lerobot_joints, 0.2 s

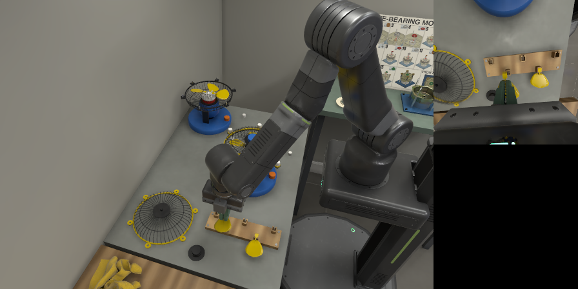R joints -47 45 92 0 42 -42, 436 304 97, 0 0 -100, -100 2 0, 2. Torso joints 482. Base. Camera 287 779 862, 24 -68 -69, -95 -31 -2
{"j1.pos": -46.7, "j2.pos": 45.2, "j3.pos": 92.3, "j4.pos": 0.0, "j5.pos": 42.3, "j6.pos": -42.1, "grip.pos": 2, "t1.pos": 481.8, "forward.pos": 0.0, "left.pos": 0.0, "turn_left.pos": 0.0}

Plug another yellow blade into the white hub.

{"j1.pos": -42.1, "j2.pos": 41.0, "j3.pos": 92.6, "j4.pos": 0.0, "j5.pos": 46.2, "j6.pos": -43.7, "grip.pos": 0, "t1.pos": 481.8, "forward.pos": -0.1, "left.pos": 0.0, "turn_left.pos": 0.0}
